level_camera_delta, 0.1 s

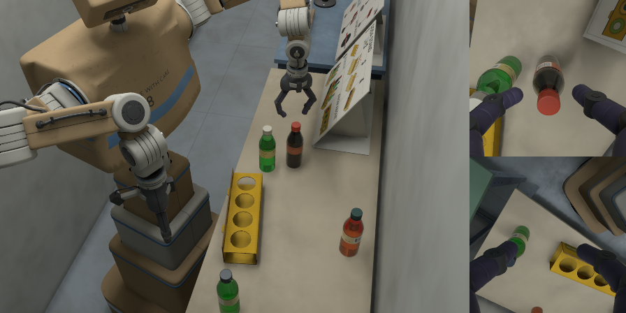R -193 820 603, 0 100 0, -32 0 95, 57, tips 0 -37 146, 0 36 147. L 140 934 1095, 0 100 1, 99 0 15, 48, tips 0 32 146, 0 -32 146. Base. Camera 1916, -3 72 70, 100 5 0

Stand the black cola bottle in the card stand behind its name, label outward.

R500500500500500500501t500500500i500500500 L503513475499500500492t500495500i500504500 B500500500
